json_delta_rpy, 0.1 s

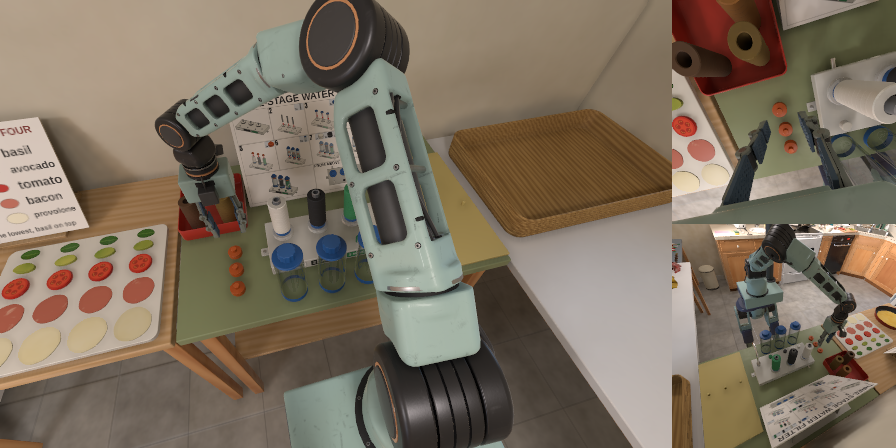R 511 244 118, -1 0 -100, -1 -100 0, 51. Base. Head -15 52. Camera -7 115 714, 60 -16 -78, -26 -96 0

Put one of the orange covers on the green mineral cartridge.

{"arm": {"position": {"x": 0.1, "y": 2.3, "z": -16.8}}}
